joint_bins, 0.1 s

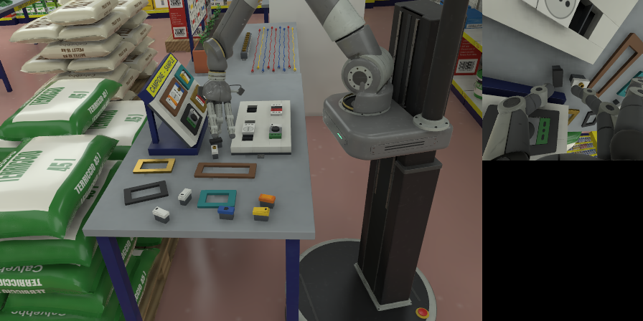R joints 43 32 5 112 12 46 -167, 498 -244 75, 17 25 -95, -15 96 22, 31, tips 0 -28 176, 30 122 159, 0 26 178, -30 125 157. Torso joints 822. Base. Camera 567 1040 773, -10 -83 -55, -98 16 -7

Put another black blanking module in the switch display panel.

128 128 128 128 128 128 128 53 128 128 128 128 128 128 128 128 128 128 128 128 128 128 128 128
